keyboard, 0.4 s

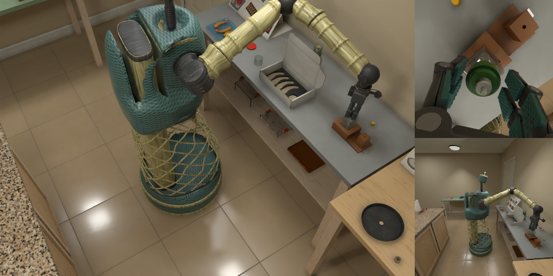R 644 1419 1206, 0 100 1, -49 0 -87, 60. Base. Camera 1569, -2 80 60, 100 2 0

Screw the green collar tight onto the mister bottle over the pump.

> a1 f1 s2 q34
